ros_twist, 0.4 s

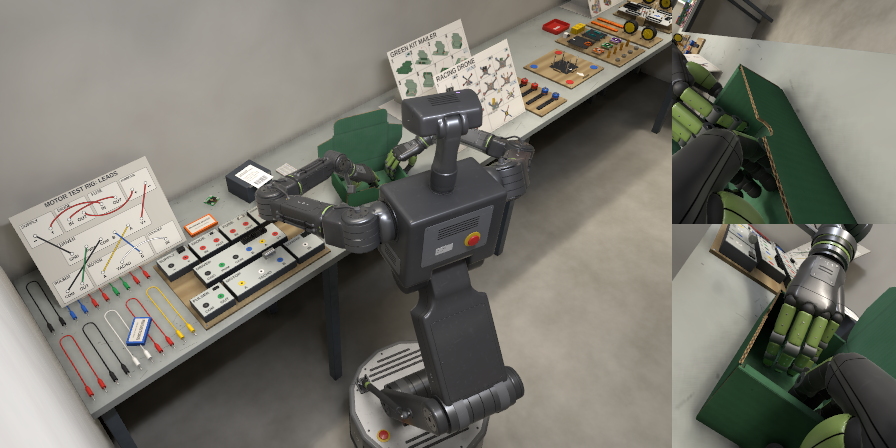R 496 -150 878, 1 30 -95, 5 95 30, 16, tips 15 35 121, 20 66 125, 4 66 125, -13 66 122, -27 67 110. L 481 -3 868, 25 -4 -97, 6 100 -2, 56, tips 13 -13 124, 20 -85 125, 4 -84 125, -13 -86 122, -26 -84 110. Base. Camera -917 671 2212, 67 -27 -69, -41 -91 -3

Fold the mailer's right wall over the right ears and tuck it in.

right_twist: {linear: {x: 0.000, y: -0.003, z: 0.000}, angular: {x: 0.09, y: 0.00, z: 0.01}}
right_gripper: {position: 0.000}
right_thumb: {thumb_x: 0.001, thumb_y: -0.004, thumb_z: 0.001}
right_index: {index_x: 0.001, index_y: -0.004, index_z: -0.002}
right_middle: {middle_x: 0.000, middle_y: 0.000, middle_z: 0.000}
right_ring: {ring_x: 0.001, ring_y: -0.003, ring_z: 0.000}
right_little: {little_x: 0.000, little_y: -0.003, little_z: -0.001}
left_twist: {linear: {x: 0.000, y: 0.000, z: 0.000}, angular: {x: 0.00, y: 0.00, z: 0.00}}
left_gripper: {position: 0.059}
left_thumb: {thumb_x: 0.000, thumb_y: 0.000, thumb_z: 0.000}
left_index: {index_x: 0.000, index_y: 0.000, index_z: 0.000}
left_middle: {middle_x: 0.000, middle_y: 0.000, middle_z: 0.000}
left_ring: {ring_x: 0.000, ring_y: 0.000, ring_z: 0.000}
left_little: {little_x: 0.000, little_y: 0.000, little_z: 0.000}
cmd_vel: {linear: {x: 0.000, y: 0.000}, angular: {z: 0.000}}
